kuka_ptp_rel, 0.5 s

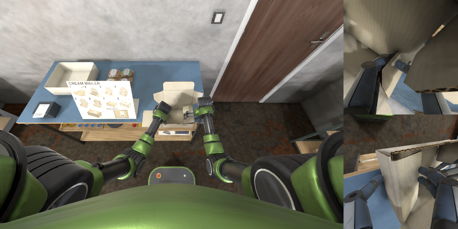R joints -4 6 89 -9 -92 -86, 515 -136 851, 6 51 -86, -3 86 51, 73, tips 0 -46 145, 12 44 147, -12 44 146. L joints -23 9 79 -23 -88 -38, 564 49 822, 45 -26 -85, -27 87 -41, 0, tips 0 -3 137, 12 -16 148, -12 -13 148. Torso joints 709. Base. Head 0 62. Camera 93 0 1696, 47 0 -88, 0 -100 0

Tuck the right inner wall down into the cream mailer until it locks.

R: PTP_REL {A1 -4.66, A2 -4.22, A3 3.33, A4 -9.41, A5 5.70, A6 6.44}
R: GRIP(54.1)
R: SET_thumb({thumb_x 0.0, thumb_y 5.2, thumb_z 0.0})
R: SET_index({index_x 0.0, index_y -6.7, index_z -0.2})
R: SET_middle({middle_x 0.0, middle_y -6.2, middle_z -0.3})
L: PTP_REL {A1 0.04, A2 -0.31, A3 2.39, A4 -0.02, A5 -1.80, A6 -0.81}
